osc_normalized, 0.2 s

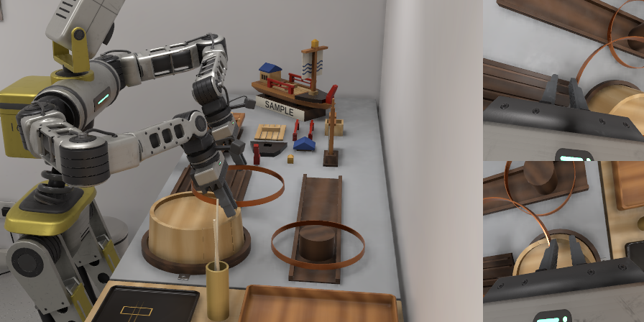R 458 -190 125, 41 5 -91, 5 -100 -3, 23. L 440 75 124, 41 1 -91, 8 -100 3, 23. Base. Camera 705 -1605 811, -14 92 -37, 99 15 -1

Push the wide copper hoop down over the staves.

[-0.138, -0.169, 0.000, 0.004, 0.014, 0.021, 0.55, -0.147, -0.166, 0.002, 0.000, 0.000, 0.000, 0.55, 0.000, 0.000, 0.000]
